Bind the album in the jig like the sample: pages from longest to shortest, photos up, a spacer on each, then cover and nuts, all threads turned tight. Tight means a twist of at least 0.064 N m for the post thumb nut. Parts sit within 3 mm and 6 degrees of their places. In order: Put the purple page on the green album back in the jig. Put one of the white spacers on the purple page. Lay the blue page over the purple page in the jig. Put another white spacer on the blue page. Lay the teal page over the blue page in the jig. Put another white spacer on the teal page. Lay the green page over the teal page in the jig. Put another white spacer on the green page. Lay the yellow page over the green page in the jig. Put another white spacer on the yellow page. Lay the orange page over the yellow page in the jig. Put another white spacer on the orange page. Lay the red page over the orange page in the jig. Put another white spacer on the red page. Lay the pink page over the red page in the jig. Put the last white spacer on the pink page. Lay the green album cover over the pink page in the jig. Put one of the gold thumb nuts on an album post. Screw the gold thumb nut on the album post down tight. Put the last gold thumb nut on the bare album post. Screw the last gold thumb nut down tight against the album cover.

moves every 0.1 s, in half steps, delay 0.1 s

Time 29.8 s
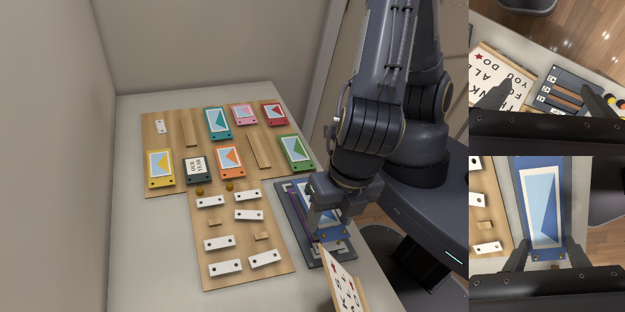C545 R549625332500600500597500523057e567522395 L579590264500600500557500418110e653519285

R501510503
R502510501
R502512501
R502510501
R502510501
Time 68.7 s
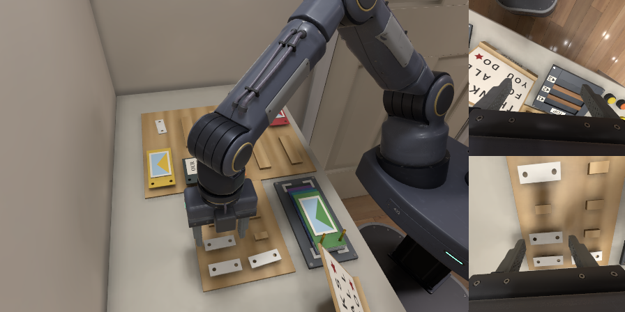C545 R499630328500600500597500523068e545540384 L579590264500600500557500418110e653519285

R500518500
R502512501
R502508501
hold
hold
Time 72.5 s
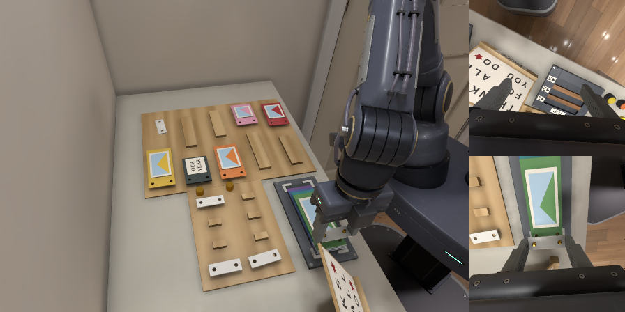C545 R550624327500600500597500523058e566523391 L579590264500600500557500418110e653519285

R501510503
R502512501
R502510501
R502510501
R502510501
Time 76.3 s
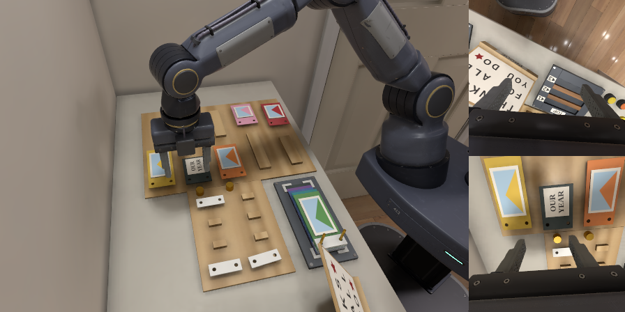C545 R478623363501600500597499523069e545539400 L579590264500600500557500418110e653519285

R423522541
R454530524
R482530509
hold
R500502500
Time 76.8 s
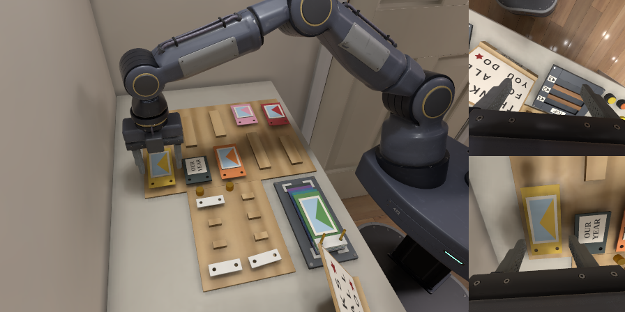C545 R465629370501600500597499523069e535551399 L579590265500600500557500418110e654519285

hold
R503498499
R503502499
R499510497
R499518497
R498520499
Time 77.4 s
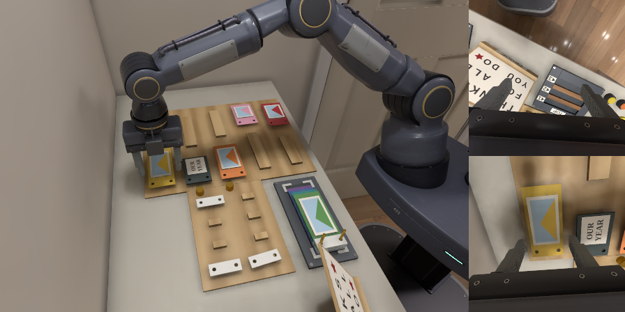C545 R464631370500600500597500523069e535552399 L579590264500600500557500418110e653519285

R502516501
R502510501
R503504499
hold
hold
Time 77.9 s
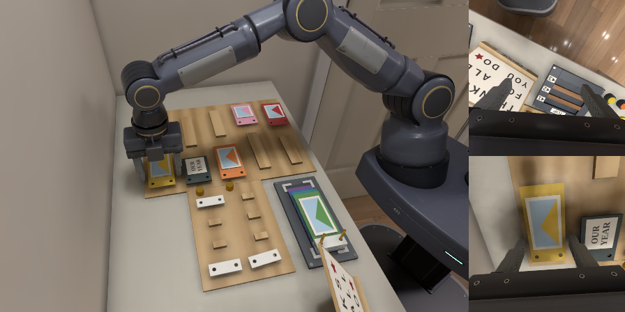C545 R464635370500600500597500523069e534553398 L579590264500600500557500418110e653519285

R502498501500498500485
hold
hold
R503498499
hold
hold
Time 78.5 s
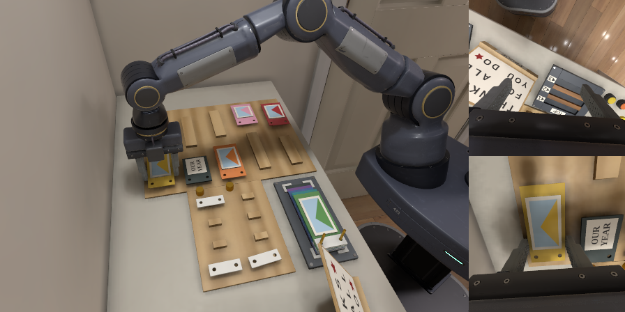C545 R464635370500600500597500524057e534554399 L579590264500600500557500418110e653519285

R503496499500500500495
R503482499
R503464499
R517442493
R540428484
R569438470
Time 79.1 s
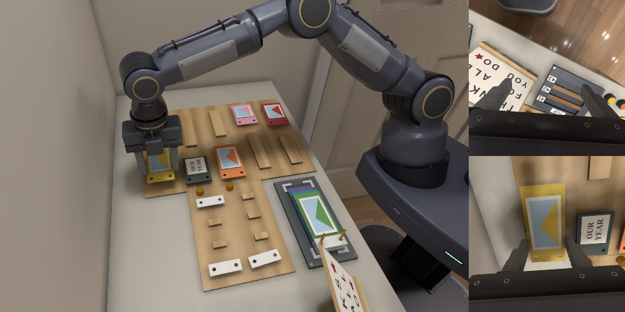C545 R465629369500600500597500524057e535551399 L579590265500600500557500418110e653519285

R592466462e550438515
R604488455
R611492453
R610494454
R611494453
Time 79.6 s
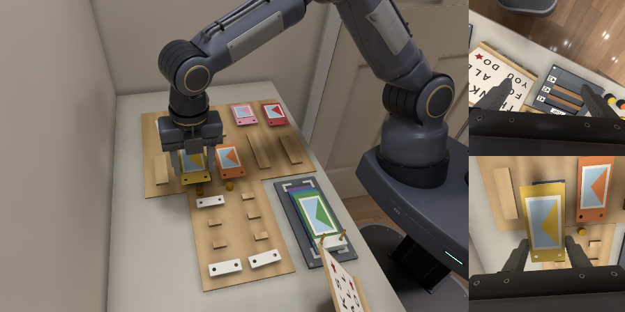C545 R487620360500600500597500524057e548535402 L579590264500600500557500418110e653519285

R611494453
R607494455
R610494454
R610494454
R611494453
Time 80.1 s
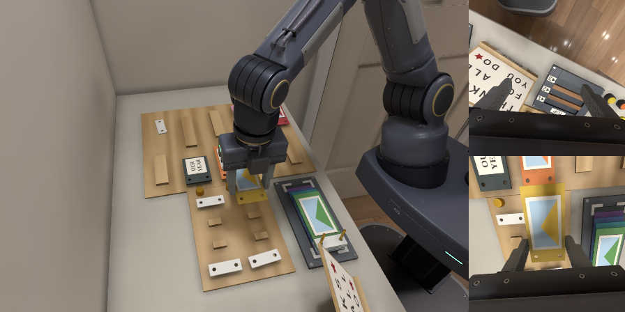C545 R515619348500600500597500524057e560526402 L579590264500600500557500418110e653519285

R607496455500502500500
R607496455
R601496456
R580504465
R551516479
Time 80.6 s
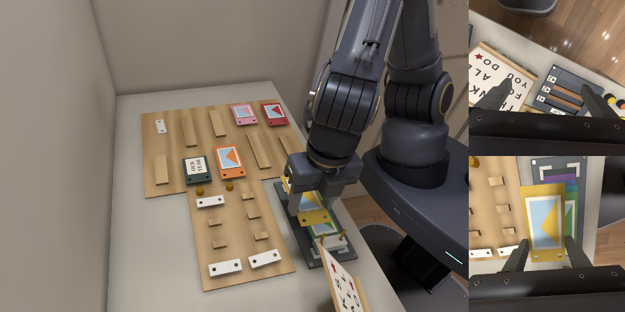C545 R542618336499600500597501523057e567521399 L579590264500600500557500418110e653519285

R523516492
hold
R502500501
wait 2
R499502502500498500500
R501504503500496500500
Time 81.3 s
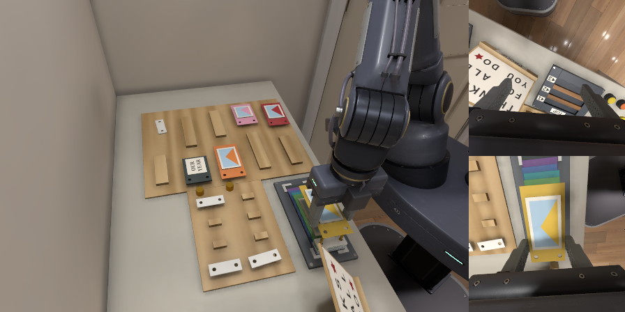C545 R549621333500600500597500523057e568521397 L579590264500600500557500418110e653519285

R502508501
R502510501
R500510500
R501510503
R502510501
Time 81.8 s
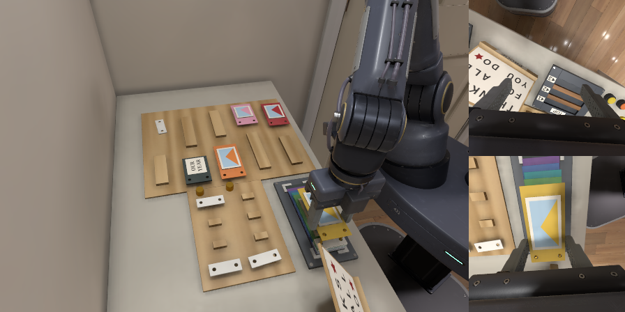C545 R549623333500600500597500525057e567522396 L579590264500600500557500418110e653519285

R502512501
R502512501
R502512501
R502510501
R502510501
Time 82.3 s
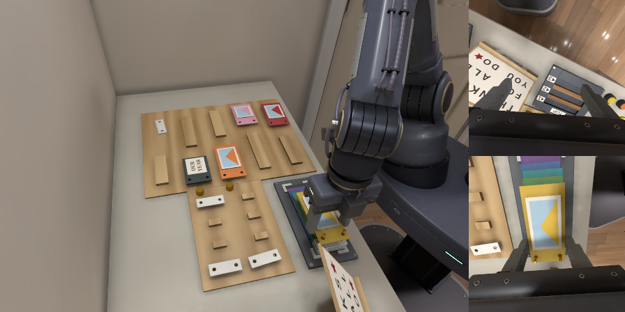C545 R549626333500600500597500525057e566522395 L579590264500600500557500418110e653519285

R501510503
R501512503
R502510501
R502508501
R502504501
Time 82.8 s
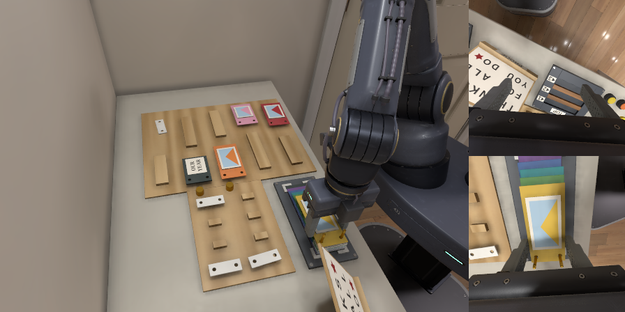C545 R549629333500600500597500525057e565523393 L579590264500600500557500418110e653519285

hold
hold
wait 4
R500498500500500500511
hold
R502500501
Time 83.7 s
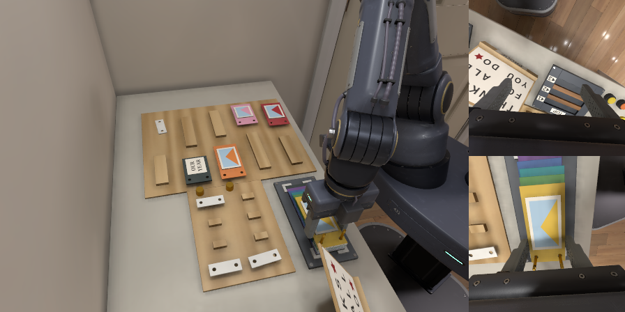C545 R549630333500600500597500525057e564523393 L579590264500600500557500418110e653519285

hold
hold
hold
hold
R500486500
R499468502
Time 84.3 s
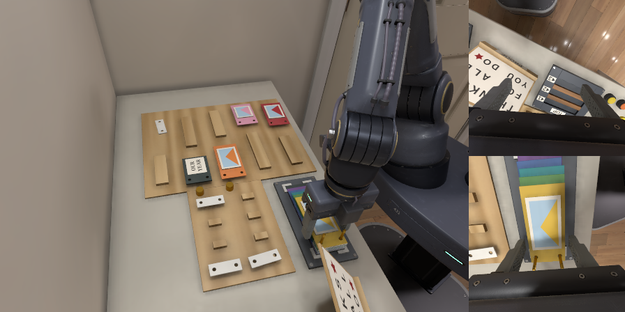C545 R549630333500600500597500525068e564523393 L579590264500600500557500418110e653519285

R480454508
R450450519
R418464531
R399486537500502500500
R389504540
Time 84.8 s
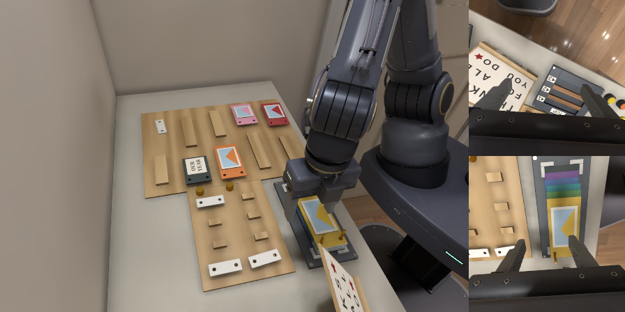C545 R537620337500600500597500525068e566522399 L579590264500600500557500418110e653519285

R391508538
R389508540
R388508542
R395510539
R396514537499502502500
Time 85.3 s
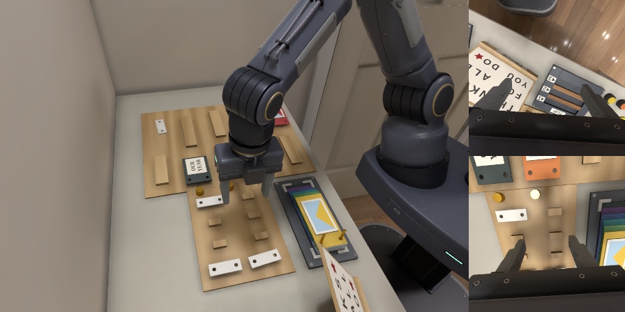C545 R508622347501600500597499524068e556528399 L579590264500600500557500418110e653519285

R419524529
R454534517
R485528504
R497514501
hold
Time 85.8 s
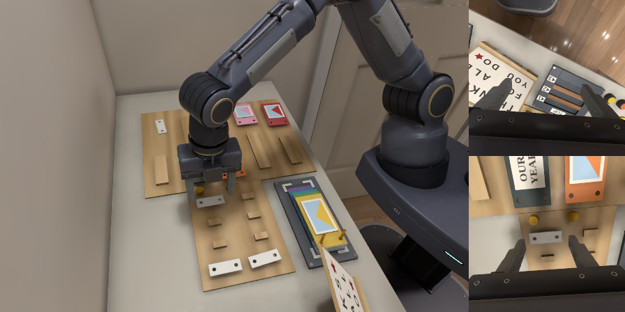C545 R493629352500600500597500523068e547536398 L579590264500600500557500418110e653519285

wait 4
R503498499
hold
hold
hold
R500508500
R498516499
R498522499
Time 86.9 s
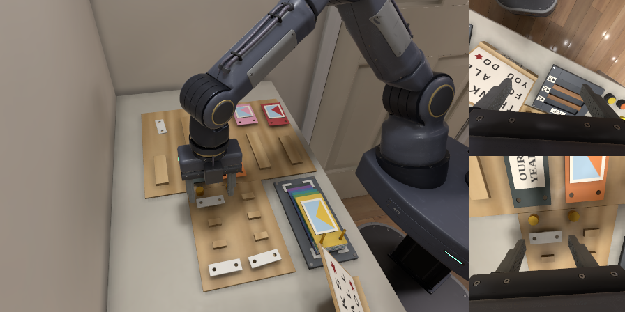C545 R494630352500600500597500523068e547536398 L579590264500600500557500418110e653519285

R500518500
R502512501
R502506501
hold
hold
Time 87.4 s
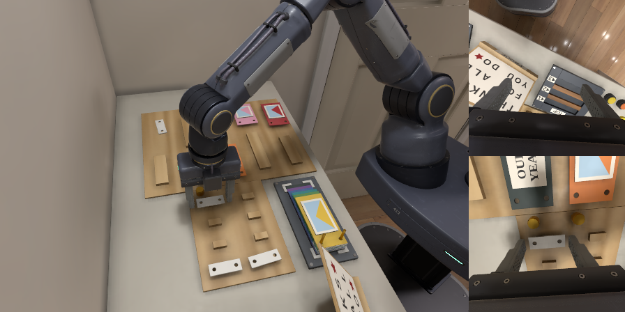C545 R493634352500600500597500523068e545538397 L579590264500600500557500418110e653519285

R503498499500500500486
hold
hold
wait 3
R502496501
R502482501500500500495
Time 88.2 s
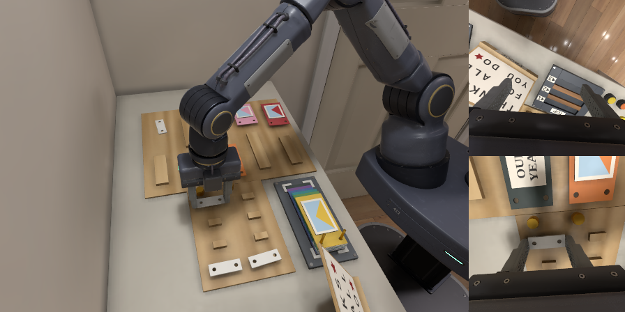C545 R493634351500600500597500523058e545538397 L579590264500600500557500418110e653519285

R504464501
R519442494
R536430486
R563444473
R587466463
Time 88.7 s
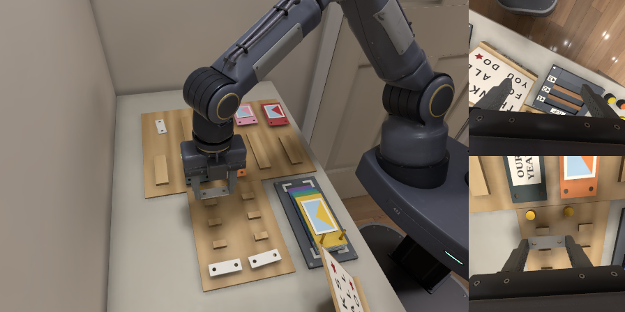C545 R496624350500600500597500523058e550533398 L579590264500600500557500418110e653519285

R599484459
R600490458
R600494458
R603494457
R604492455
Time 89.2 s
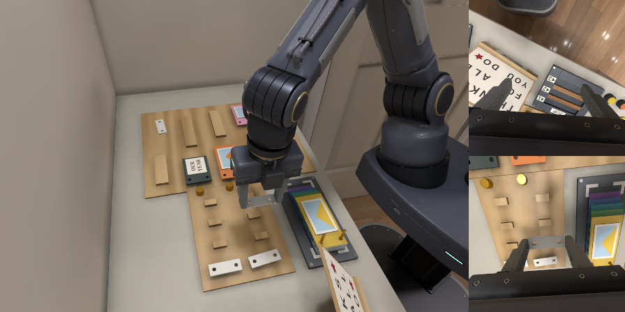C545 R520619340500600500597500523058e560526398 L579590264500600500557500418110e653519285

R602494459
R598494461
R592496462
R565506472
R540518484
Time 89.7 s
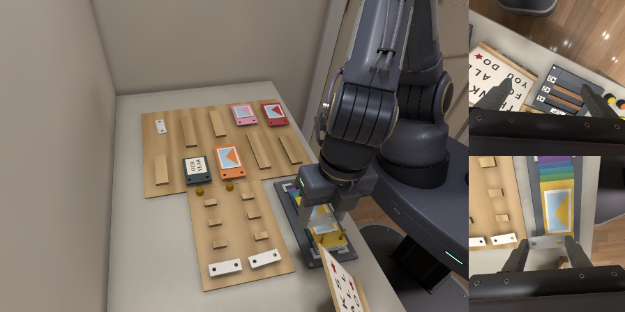C545 R545618329500600500597500523058e567522395 L579590264500600500557500418110e653519285

R516516494
hold
hold
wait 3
R501498503
hold
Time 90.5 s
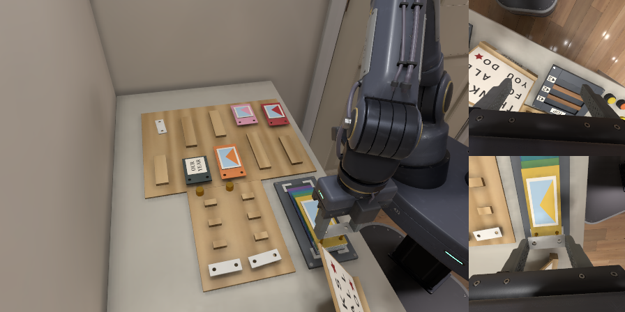C545 R550620327500600500597500523058e567522392 L579590264500600500557500418110e653519285

R501500503
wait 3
R500500500
R501502498
R501506498
R502510501
R501510503
R501510503
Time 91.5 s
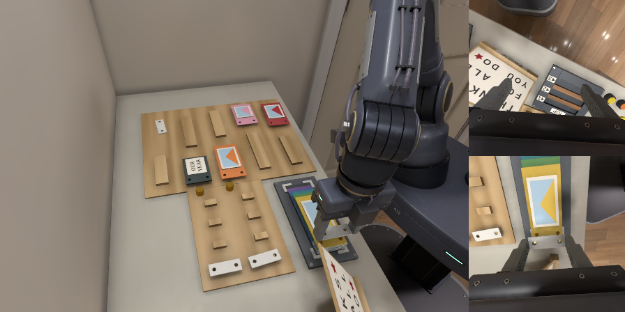C545 R550622326500600500597500523058e566522392 L579590264500600500557500418110e653519285

R502512501
R502512501
R502512501
R502510501
R502510501
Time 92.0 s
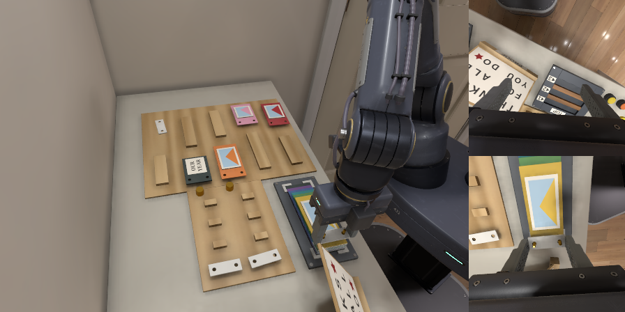C545 R550625327500600500597500523058e565523390 L579590264500600500557500418110e653519285

R502510501
R502512501
R502512501
R502508501
R502504501
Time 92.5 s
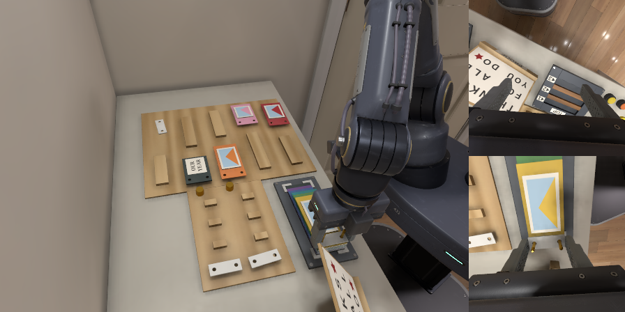C545 R550628327500600500597500523058e564524389 L579590264500600500557500418110e653519285

hold
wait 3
R501498503500500500511
hold
hold
hold
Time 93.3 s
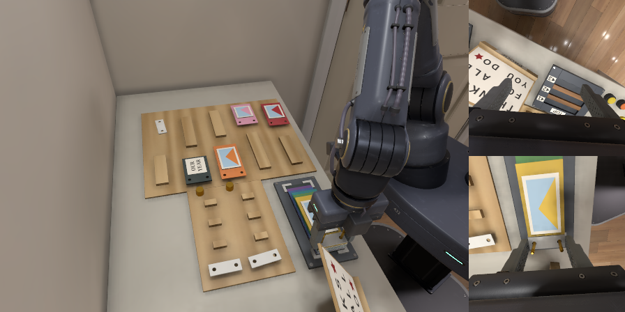C545 R550629327500600500597500523058e564524389 L579590264500600500557500418110e653519285

hold
hold
hold
R500488500
R500470500
R487454515
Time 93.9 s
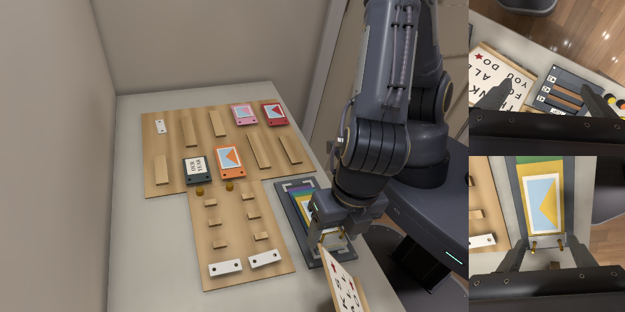C545 R550627327500600500597500523069e564524389 L579590264500600500557500418110e653519285

R467450540
R444464566
R430488580
R422504587
R421508589
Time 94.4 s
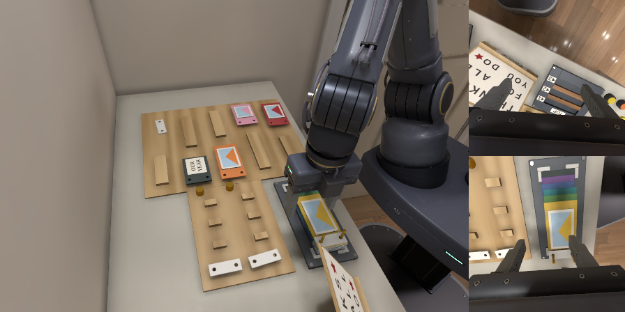C545 R538620340500600500597500523069e567521400 L579590264500600500557500418110e653519285

R425508587
R425508587
R425510587
R425510587
R423510586
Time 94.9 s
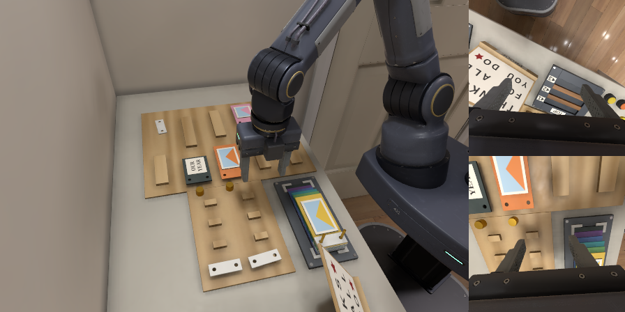C545 R518622362501600500597499523069e566523409 L579590264500600500557500418110e653519285

R429514582
R443524565
R469534537
R489530512
hold
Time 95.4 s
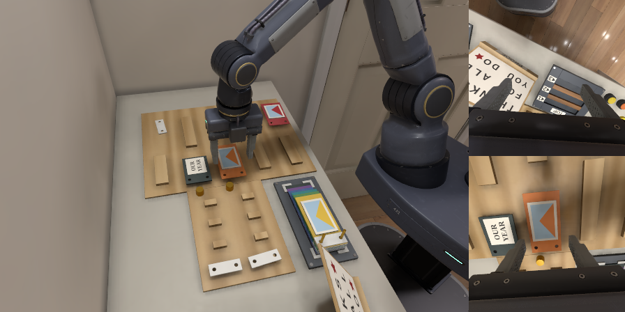C545 R504628378501600500597499523069e560526412 L579590265500600500557500418110e653519285

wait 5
R503498499
hold
hold
R503500499
R500508500
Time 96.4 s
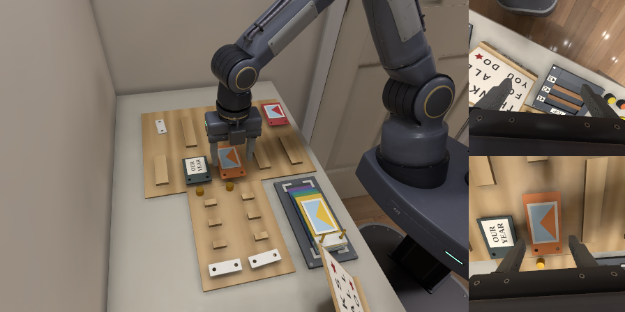C545 R504629378500600500597500523069e560527412 L579590264500600500557500418110e653519285

R498518499
R498522499
R500518500
R502510501
R502506501
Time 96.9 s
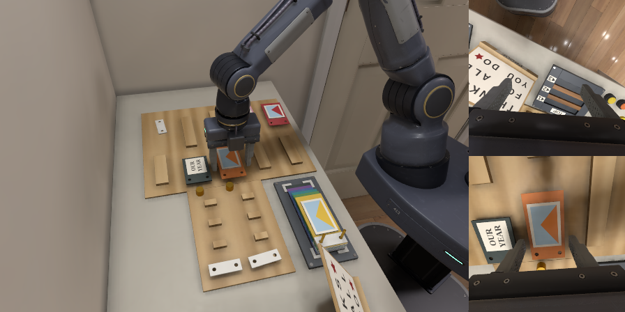C545 R503633377500600500597500523069e557528411 L579590264500600500557500418110e653519285

hold
hold
R503498499500500500485
hold
hold
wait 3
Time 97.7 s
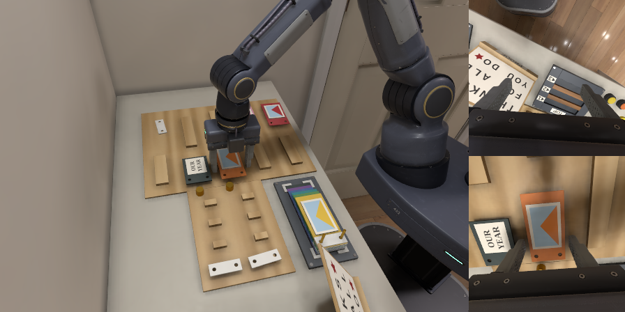C545 R504634377500600500597500523069e557529411 L579590264500600500557500418110e653519285

hold
hold
R502496501
R502482501499500502495
R504462498
R516440487
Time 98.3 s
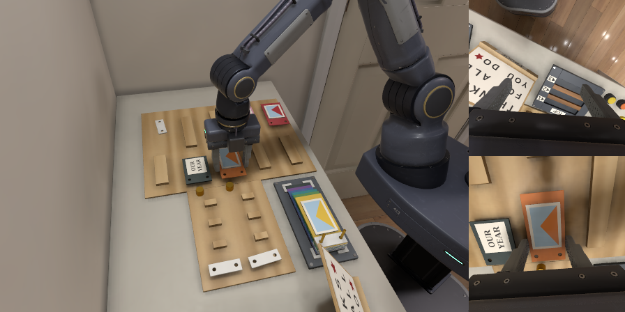C545 R504633378500600500597500523057e557528411 L579590264500600500557500418110e653519285

R529430472
R551444450
R568468433
R579484425
R581490422
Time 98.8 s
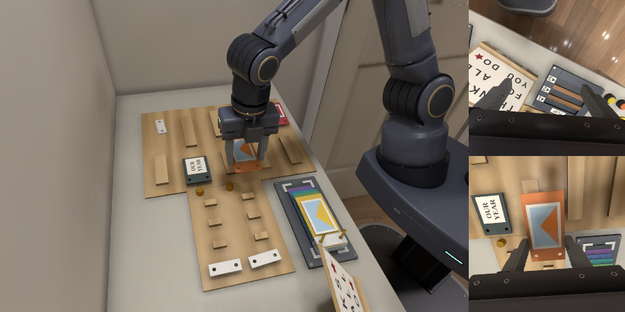C545 R513620368500600499597501523057e566523412 L579590264500600500557500418110e653519285

R581494422
R582494421
R582494421
R580494424
R580494424
